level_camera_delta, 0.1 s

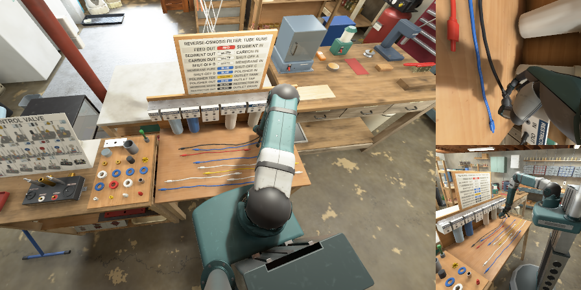R 302 931 658, 60 78 15, -53 25 81, 3, tips 18 32 108, 21 54 109, 6 45 62. Base. Head -18 58. Camera 980, 0 85 53, 100 0 0

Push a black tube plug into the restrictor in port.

R530487488483477484497t500509493i501485490m500500501 B500500500
